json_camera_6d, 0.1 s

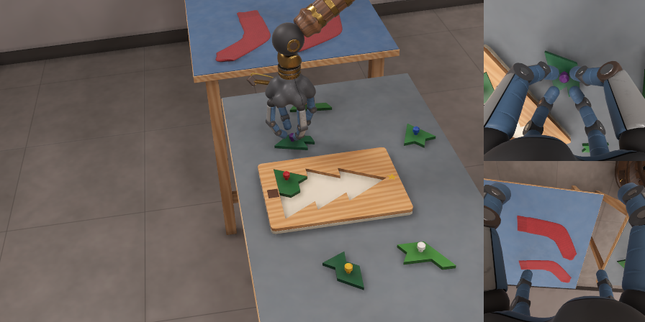R 439 -730 2133, 8 77 63, -53 57 -63, 195, tips 0 -110 179, 109 0 179, 0 109 179, -109 0 179. L 139 -88 1832, 8 77 63, -41 -55 73, 32, tips 0 26 179, 25 0 179, 0 -26 179, -25 0 179. Base. Camera 1145, -8 -77 -63
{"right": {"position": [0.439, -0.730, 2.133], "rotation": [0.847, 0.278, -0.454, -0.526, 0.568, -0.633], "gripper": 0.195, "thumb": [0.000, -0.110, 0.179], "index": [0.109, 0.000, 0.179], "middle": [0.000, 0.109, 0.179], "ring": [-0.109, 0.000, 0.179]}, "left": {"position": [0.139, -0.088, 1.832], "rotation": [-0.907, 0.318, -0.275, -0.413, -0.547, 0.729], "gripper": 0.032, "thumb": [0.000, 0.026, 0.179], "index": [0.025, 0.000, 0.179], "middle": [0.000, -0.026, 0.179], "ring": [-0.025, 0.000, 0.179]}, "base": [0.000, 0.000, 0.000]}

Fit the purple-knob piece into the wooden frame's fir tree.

{"right": {"position": [0.438, -0.730, 2.133], "rotation": [0.847, 0.278, -0.453, -0.526, 0.569, -0.632], "gripper": 0.195, "thumb": [0.000, -0.110, 0.179], "index": [0.109, 0.000, 0.179], "middle": [0.000, 0.109, 0.179], "ring": [-0.109, 0.000, 0.179]}, "left": {"position": [0.140, -0.077, 1.840], "rotation": [-0.907, 0.318, -0.275, -0.413, -0.548, 0.728], "gripper": 0.024, "thumb": [0.000, 0.021, 0.179], "index": [0.019, 0.000, 0.179], "middle": [0.000, -0.021, 0.179], "ring": [-0.020, 0.000, 0.179]}, "base": [0.000, 0.000, 0.000]}
